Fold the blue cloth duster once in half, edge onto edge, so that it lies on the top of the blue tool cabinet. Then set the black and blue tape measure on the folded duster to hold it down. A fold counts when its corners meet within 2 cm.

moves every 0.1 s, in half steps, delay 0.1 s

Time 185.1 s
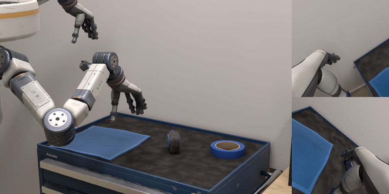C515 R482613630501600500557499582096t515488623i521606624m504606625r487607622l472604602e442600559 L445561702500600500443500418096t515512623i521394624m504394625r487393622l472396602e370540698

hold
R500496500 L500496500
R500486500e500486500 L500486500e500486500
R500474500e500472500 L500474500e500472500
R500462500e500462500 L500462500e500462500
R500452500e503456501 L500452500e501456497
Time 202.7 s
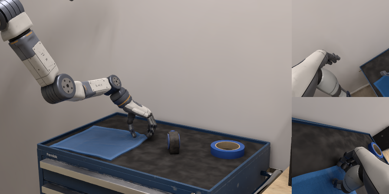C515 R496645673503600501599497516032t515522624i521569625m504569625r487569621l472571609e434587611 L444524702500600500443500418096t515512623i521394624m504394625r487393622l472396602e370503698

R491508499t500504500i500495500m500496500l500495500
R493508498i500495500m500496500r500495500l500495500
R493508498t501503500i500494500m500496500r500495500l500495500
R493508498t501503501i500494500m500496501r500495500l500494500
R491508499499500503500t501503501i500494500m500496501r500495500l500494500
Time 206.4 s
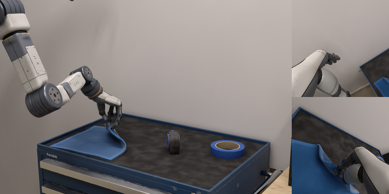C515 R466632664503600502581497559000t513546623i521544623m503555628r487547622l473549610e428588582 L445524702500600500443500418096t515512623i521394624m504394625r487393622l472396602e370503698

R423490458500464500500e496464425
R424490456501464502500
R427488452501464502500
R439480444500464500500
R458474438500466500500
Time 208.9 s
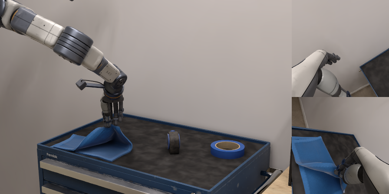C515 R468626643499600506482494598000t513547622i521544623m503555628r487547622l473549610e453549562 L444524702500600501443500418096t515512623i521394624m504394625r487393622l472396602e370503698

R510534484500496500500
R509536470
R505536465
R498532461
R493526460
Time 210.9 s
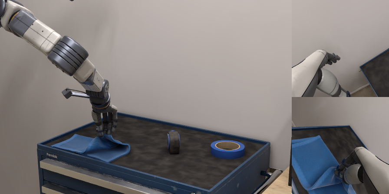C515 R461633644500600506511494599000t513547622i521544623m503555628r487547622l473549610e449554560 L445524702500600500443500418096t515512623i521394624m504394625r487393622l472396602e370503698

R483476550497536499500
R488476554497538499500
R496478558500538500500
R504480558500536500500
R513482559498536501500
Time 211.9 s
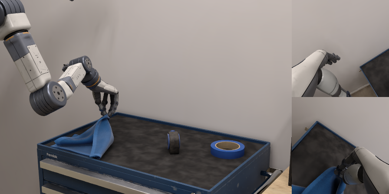C515 R465624672503600503571496570000t512547622i521544623m503556628r487547622l473549610e430589588 L444524702500600501443500418096t515512623i521394624m504394625r487393622l472396602e370503698

R555512520500534500500
R556518509500536500500
R554522499500536500500
R555522488500536500500
R554518478499536498500
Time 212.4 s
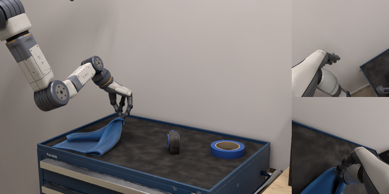C515 R479628677502600501590497543000t512547622i521544623m503556628r487547622l473549610e430590603 L445524702500600501443500418096t515512623i521394624m504394625r487393622l472396602e370503698

R549516469499536498500
R545518470500530500500
R542526482
R538532500
R528536522
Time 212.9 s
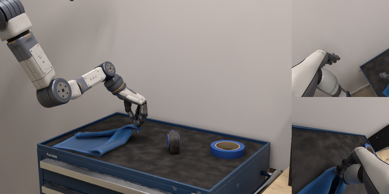C515 R492634671502600501599498517000t512547622i521544623m503556628r487547622l473549610e431589607 L444524702500600500443500418096t515512623i521394624m504394625r487393622l472396602e370503698

R518536536
R514530535
R510520524
R504508511
hold
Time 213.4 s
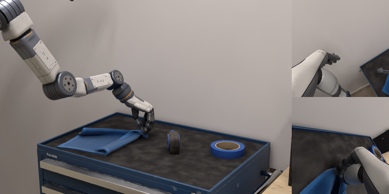C515 R498642678502600501599498517000t512547622i521544623m503556628r487547622l473549610e434586617 L445524702500600500443500418096t515512623i521394624m504394625r487393622l472396602e370503698

hold
hold
hold
hold
hold
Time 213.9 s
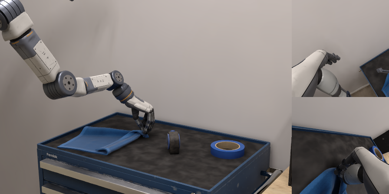C515 R498642678502600501598498517000t512547622i521543623m503556628r487547622l473549610e434586617 L445524702500600500443500418096t515512623i521394624m504394625r487393622l472396602e370503698

hold
hold
R516500491500502500500
R532500483
R545498477
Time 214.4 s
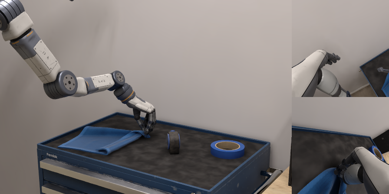C515 R500642677503600501599497516000t512547622i521543623m503556628r487547622l473549610e435585617 L444524702500600500443500418096t515512623i521394624m504394625r487393622l472396602e370503698

R552498472
R555496469
R549498471
R529500480
R507504489
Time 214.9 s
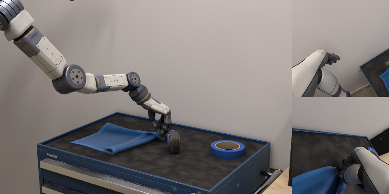C515 R514642670502600501599498516000t512547622i521543623m503556628r487547622l473549610e441581617 L445524702500600500443500418096t515512623i521394624m504394625r487393622l472396602e370503698

R497504497497500499500
hold
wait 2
Rt507527485i498487493m502484492r500501500l499502500
R500500500t505509495i500503500m501495495r500508501l498510501
Rt503486502i501518503m500510499r499516501l498517501
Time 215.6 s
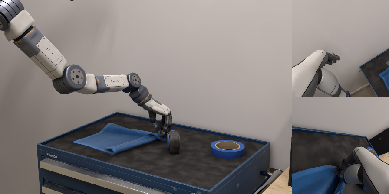C515 R514642669503600500599497516000t512547622i521544623m504556628r487548622l473549610e442581616 L445524702500600500443500418096t515512623i521394624m504394625r487393622l472396602e370503698

Rt502478503i501522502m500509497r500518500l500517500
Rt503475503i500517502m501510497l501510499
Rt502485501i499513500r501507499l501506499
Rt501496500i499508500
Rt500501500
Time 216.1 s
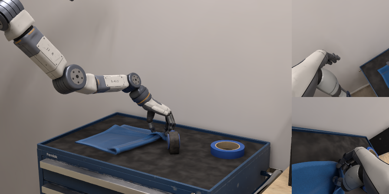C515 R514642669503600500599497516027t515525624i521565626m504569625r487567622l472568610e442581616 L445524702500600500443500418096t515512623i521394624m504394625r487393622l472396602e370503698

Ri499505500
Rm500498500
R500498500i500503500
R500496500t500505499i500499500m500499500r500497500l501497500
R500490500t501512497i500495499m500498499
R500480500t501518495i500491498m500496498
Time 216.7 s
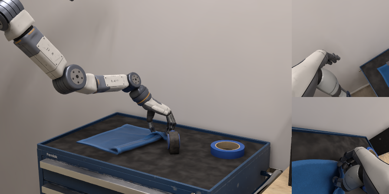C515 R514642669503600500599497516029t515527624i521569625m504571625r488568621l472569609e442581616 L445524702500600500443500418096t515512623i521394624m504394625r487393622l472396602e370503698

R497468499500510500500m500496499
R490460495499524498500t500506499i500496500m500498500r500499500
R476460491499534498500t500498502i500500501r500498500l500498500e489510497
R461464483499538498500t499494503r500497500e481516494
R446476476499538496500t499484503i500507501m500501501r500504500l500504500e468522492
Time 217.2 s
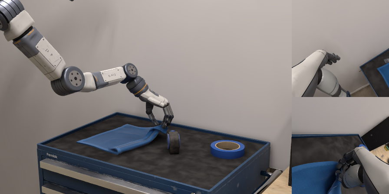C515 R511633668504600499600496501007t516542621i521562624m504567624r488564621l473567609e440583615 L445524702500600500443500418096t515512623i521394624m504394625r487393622l472396602e370503698

R436492473499538496500i500508501
R431502470499538498500i500508501m500501501
R429508471497538499500t500496501i500505501
R432512472497538499500i500502501e465518495
R432514472497538499500i500498500e474514492
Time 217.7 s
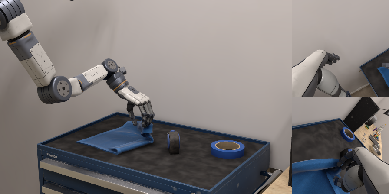C515 R494631660506600497594493465028t515526624i521570625m504568626r488568621l473570609e429589613 L445524702500600500443500418096t515512623i521394624m504394625r487393622l472396602e370503698

R438516472497538499500e472512497
R444520476499538498500e468510506
R454520482499536496500i500499500
R466518486497536497500
R479512492497530499500
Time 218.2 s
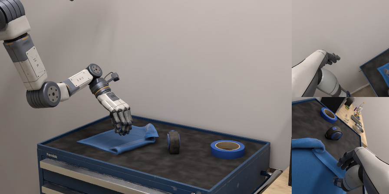C515 R478635653507600494575491435027t515526625i521568625m504568626r488568621l473570609e421592613 L444524702500600500443500418096t515512623i521394624m504394625r487393622l472396602e370503698

R491504497
hold
hold
hold
R516512505500502500500
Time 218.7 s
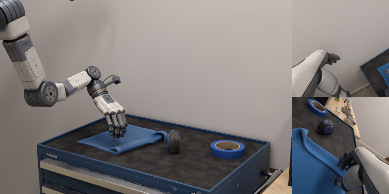C515 R475637652507599492566490425027t515526625i521568626m504568626r488568621l473570609e419592616 L445524702500600500443500418096t515512623i521394624m504394625r487393622l472396602e370503698

R530524509
R533528510
R526524508
R514514504
hold
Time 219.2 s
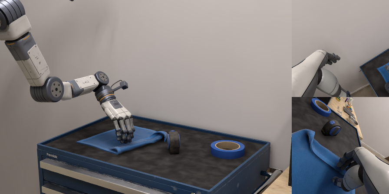C515 R482643654507599492565490425027t515526625i521568626m504568626r488568621l473570609e423590620 L445524702500600500443500418096t515512623i521394624m504394625r487393622l472396602e370503698

hold
R500500500
R500504500
R500508500500502500500
R501510502
R501510502
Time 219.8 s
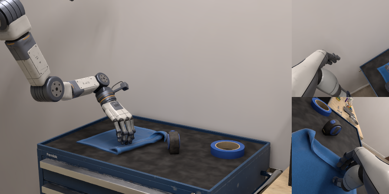C515 R482644654507599492564490424027t515526625i521568626m504568626r488568621l473570609e423590621 L445524702500600500443500418096t515512623i521394624m504394625r487393622l472396602e370503698

R498508501
R497510499
R500500500
Rt501499500i500499500
hold
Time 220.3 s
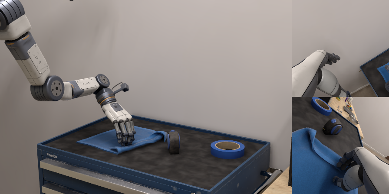C515 R482645654507599492564490424026t515527624i521568626m504568626r488568621l473570609e424589621 L444524702500600501443500418096t515512623i521394624m504394625r487393622l472396602e370503698

Rt501499500
Rt501499500
hold
R499502498t500499500
R497504499
R498506501t500499500
hold
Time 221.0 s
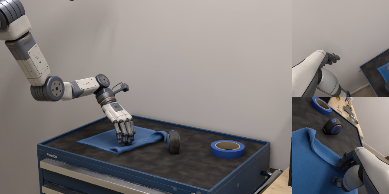C515 R482645654507599492564490424027t516526624i521568626m504568626r488568621l473570609e423589621 L444524702500600500443500418096t515512623i521394624m504394625r487393622l472396602e370503698

Ri501500499
Rm500500499
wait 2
R501504497501498502500t500483500i500515500m501514500r500512500l500513500
R503504495503498503500t500467499i500531499m501524500r500519501l500520499
R504504492t500457497i499537498m501535499r500526500l499524496
R504506494501500504500t500460494i499525498m500532497r500519499l500515496
